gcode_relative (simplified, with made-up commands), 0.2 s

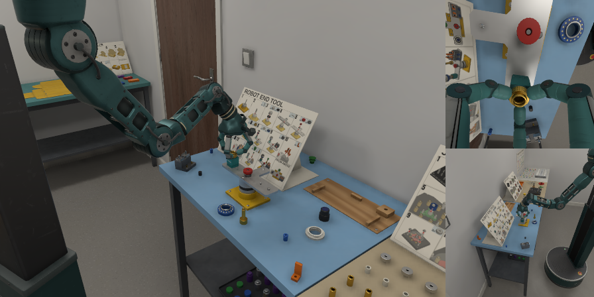R 580 -100 976, 0 0 -100, -68 73 0, 25, tips 0 -22 135, 18 10 136, -18 10 136. Base. Camera -353 -639 1529, 76 47 -44, 52 -85 -2

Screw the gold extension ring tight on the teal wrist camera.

G91 G1 X0.3 Y-0.5 Z0.5 A0.3 B-0.3 C-22.8 S10.1
M100 (index) -0.5 -1.6 -0.2
M100 (middle) 0.9 -1.0 -0.2
